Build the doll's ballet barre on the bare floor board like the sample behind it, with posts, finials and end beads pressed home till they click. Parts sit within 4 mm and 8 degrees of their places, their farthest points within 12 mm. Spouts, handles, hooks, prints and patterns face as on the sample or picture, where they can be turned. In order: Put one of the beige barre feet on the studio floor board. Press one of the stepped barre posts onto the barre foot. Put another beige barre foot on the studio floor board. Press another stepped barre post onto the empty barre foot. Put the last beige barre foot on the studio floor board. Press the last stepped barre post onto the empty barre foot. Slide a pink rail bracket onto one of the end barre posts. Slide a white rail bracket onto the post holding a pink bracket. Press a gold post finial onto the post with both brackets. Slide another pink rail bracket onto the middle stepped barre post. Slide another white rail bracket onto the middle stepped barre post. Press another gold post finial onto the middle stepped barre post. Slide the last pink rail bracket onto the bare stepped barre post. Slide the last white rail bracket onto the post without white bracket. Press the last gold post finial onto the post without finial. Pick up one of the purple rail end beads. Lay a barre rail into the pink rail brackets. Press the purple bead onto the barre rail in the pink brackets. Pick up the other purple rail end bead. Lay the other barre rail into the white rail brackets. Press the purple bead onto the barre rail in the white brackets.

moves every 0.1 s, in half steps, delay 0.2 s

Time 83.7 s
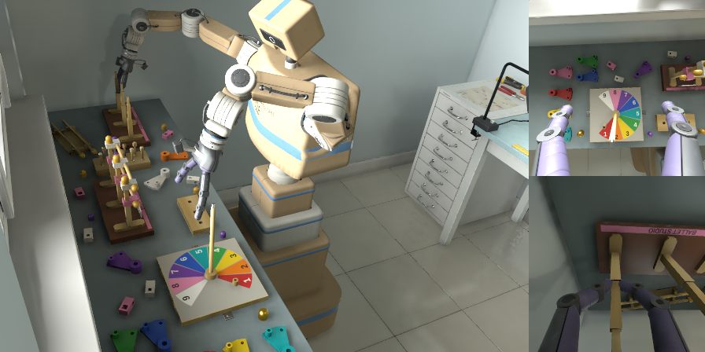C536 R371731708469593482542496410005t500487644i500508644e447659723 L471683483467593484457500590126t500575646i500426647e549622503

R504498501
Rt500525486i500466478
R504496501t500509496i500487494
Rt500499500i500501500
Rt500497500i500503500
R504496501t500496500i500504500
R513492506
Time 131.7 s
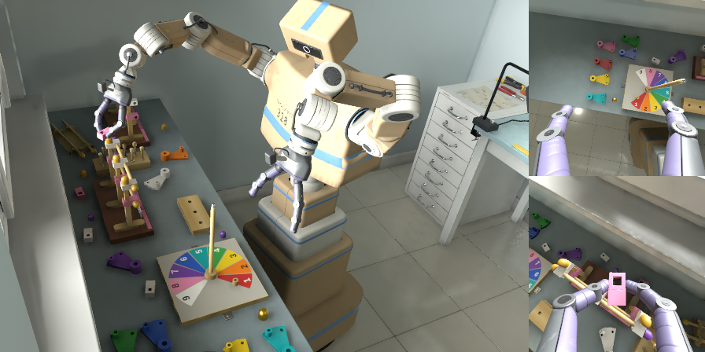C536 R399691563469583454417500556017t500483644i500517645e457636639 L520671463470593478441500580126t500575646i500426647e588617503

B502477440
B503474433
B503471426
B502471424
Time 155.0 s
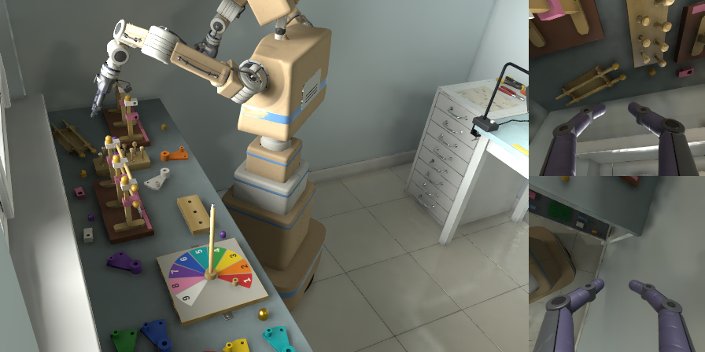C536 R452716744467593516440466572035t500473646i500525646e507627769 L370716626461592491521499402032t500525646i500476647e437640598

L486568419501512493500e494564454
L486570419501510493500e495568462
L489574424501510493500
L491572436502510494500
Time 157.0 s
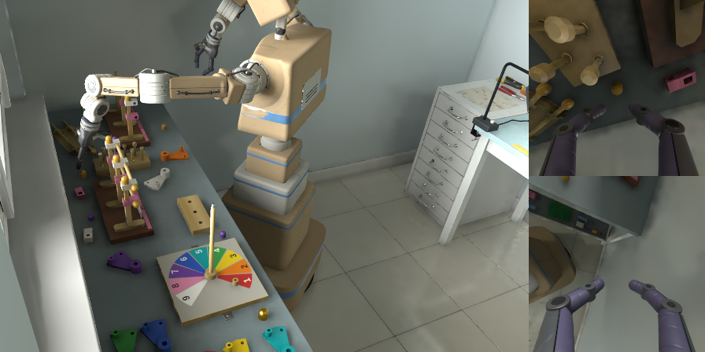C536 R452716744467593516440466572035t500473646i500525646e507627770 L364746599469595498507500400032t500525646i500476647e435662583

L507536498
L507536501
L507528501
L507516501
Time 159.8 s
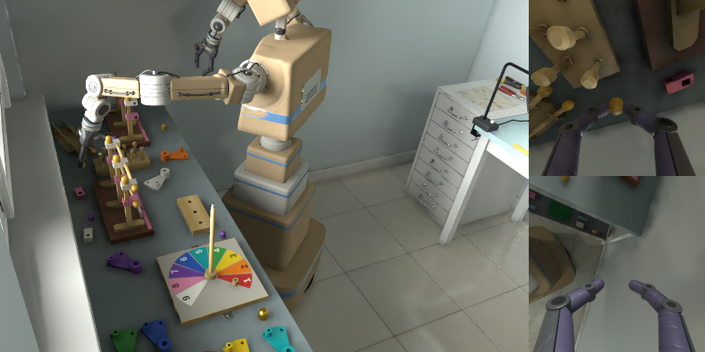C536 R452716744467593516440466572035t500473646i500525646e507627770 L365742598469595498507500400016t500516646i500483646e436661582

L508424519498502499500
L511436537498504499500i500507497
L515442564500508500500e493464531
L520446586500514500500
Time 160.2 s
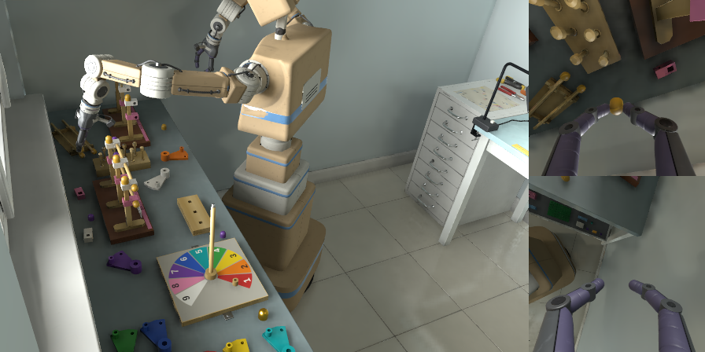C536 R452716744467593516440466572035t500473646i500525646e507627770 L366727602469595498506500400016t500516646i500483646e437654583

L523452599498516499500t500493498i500510497
L525456605498516499500t500492497i500512496e489466555
L525460603501514498500i500513496e492462558
L525462603501514498500t500492497e495460563
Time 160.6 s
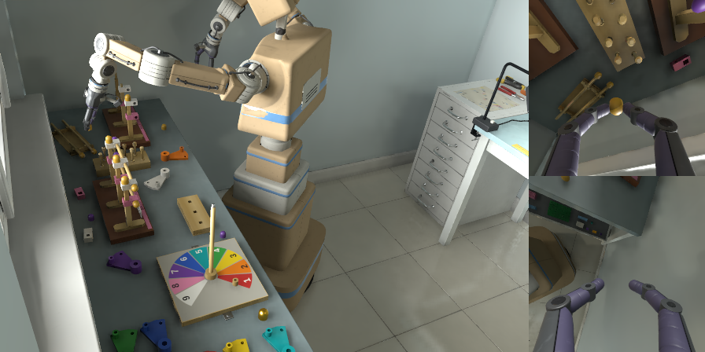C536 R452716744467593516440466572035t500473646i500525646e507627770 L370717622469595501495499400016t500515646i500483646e436647592

L525462603501516498500i500512496e496464569
L523462604500516500500t500493497i500510496
L525464603502516501500t500494498i500509497
L525464605502516501500t500495498i500508497e507472578
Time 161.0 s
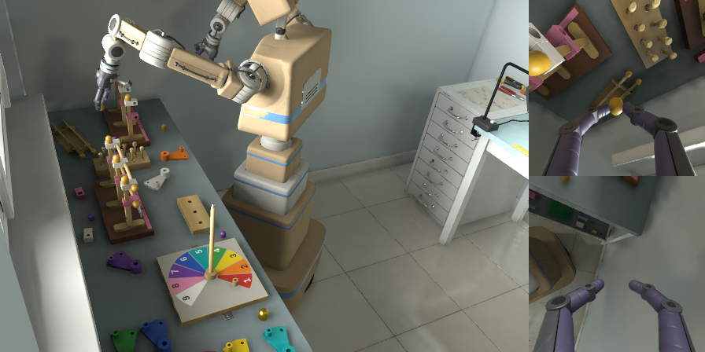C536 R452716744467593516440466572035t500473646i500525646e507627769 L375710642470595504485499401016t500515646i500483646e435640601

L523464601500516500500e511472584
L523464604500516500500e512480590
L524474600502514501500
L522484590502514501500
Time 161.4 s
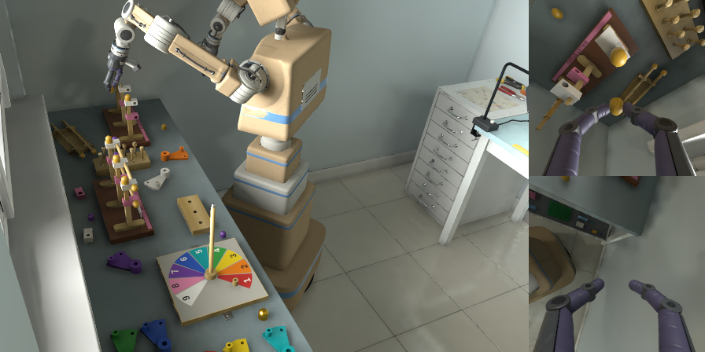C536 R452716744467593516440466572035t500473646i500525646e507627769 L379703664470595507474499403016t500516646i500483646e437634617

L517498565500510500500
L511508534500506500500
L507508513
hold
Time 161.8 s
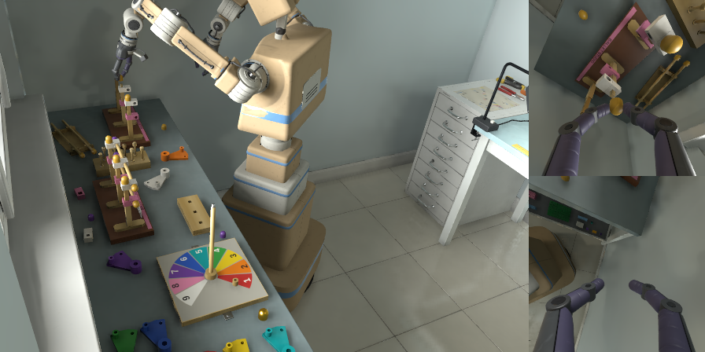C536 R452716744467593516440466572035t500473646i500525646e507627769 L383702681471595510466499406016t500516646i500483646e439633632

hold
L501498498502500501500
hold
hold
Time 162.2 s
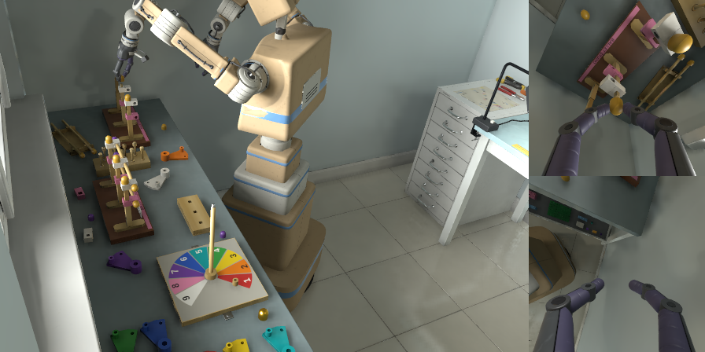C536 R452716744467593516440466572035t500473646i500525646e507627769 L383703682471595510465499406016t500516646i500483646e439634633

hold
hold
L504498498
L505498497
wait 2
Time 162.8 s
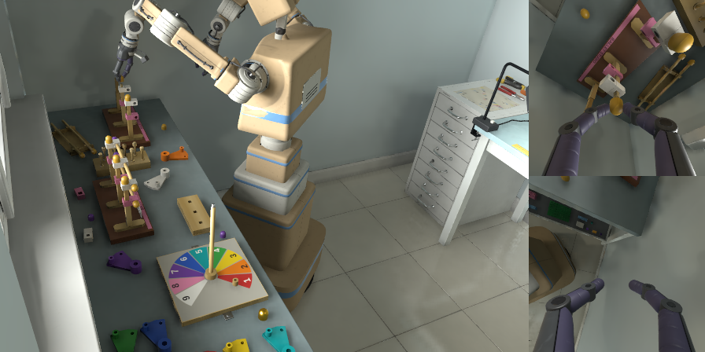C536 R452716744467593516440466572035t500473646i500525646e507627769 L383703682471595511465500406016t500516646i500483646e439634632

hold
L503502500500500497500
L501506498501500496500
L501506498
hold
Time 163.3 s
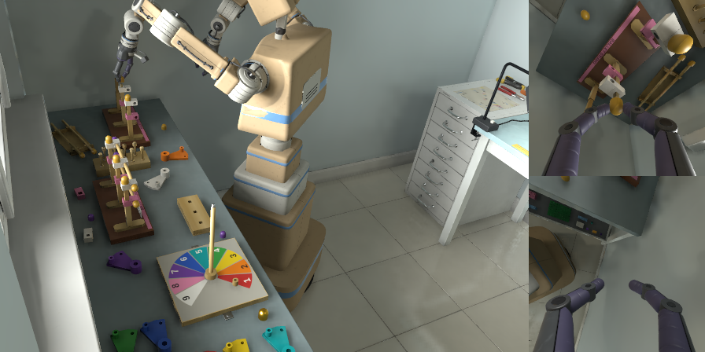C536 R452716744467593516440466572035t500473646i500525646e507627769 L383703681472595511465500406016t500516646i500483646e438634632

hold
hold
L503504500
L503510500503500500500
L503512500
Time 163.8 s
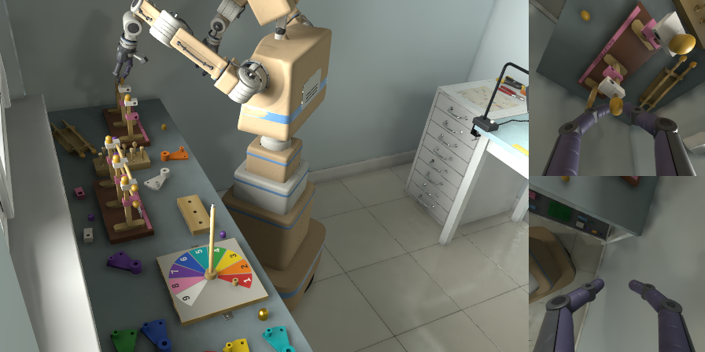C536 R452716744467593516440466572035t500473646i500525646e507627769 L383705681473596511465501406016t500516646i500483646e438635632

L503512500
L503514500
L503512500
L504506498
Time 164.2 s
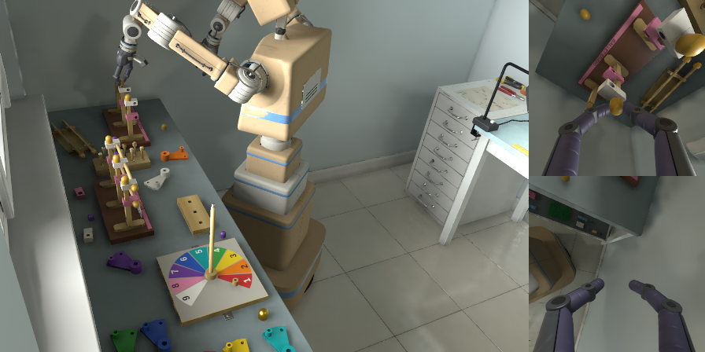C536 R452716744467593516440466572035t500473646i500525646e507627769 L383708681473595512465502406016t500516646i500483646e437637631

hold
Lt500493497i500511496
Li500512496
Lt500494498i500510497
Lt500498500i500503499
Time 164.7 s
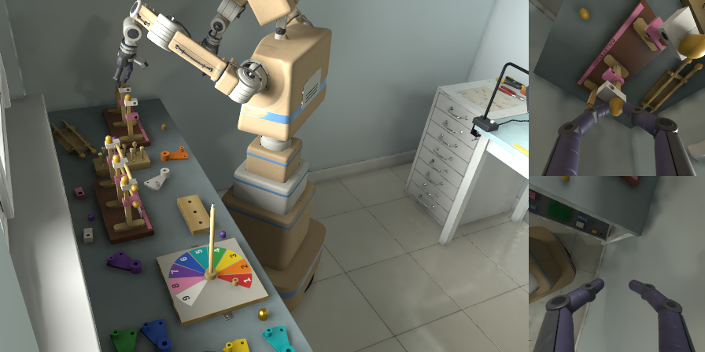C536 R452716744467593516440466572035t500473646i500525646e507627769 L383709681473595512465502406016t500515646i500483646e436637630

Lt500501500i500499500
Lt500503500i500497500
Lt500505500i500495500
hold
Lt500504500i500498500
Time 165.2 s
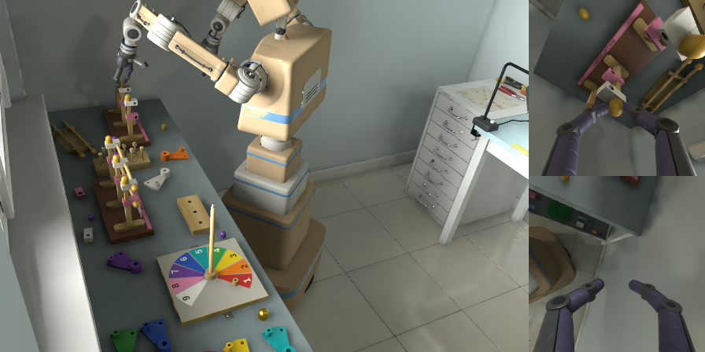C536 R452716744467593516440466572035t500473646i500525646e507627769 L383709681473595512465502406022t500518646i500480646e436638630

Lt500503500i500499500
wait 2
L503494500
L503490500
L504486501
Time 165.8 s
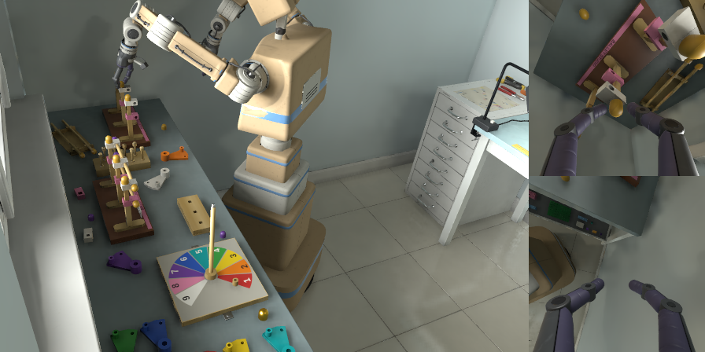C536 R452716744467593516440466572035t500473646i500525646e507627769 L383709681473595512465502406029t500523646i500478646e436637630

L506480499
L504476498t500495500i500504500
L503478500
L503484500t500495500i500504500
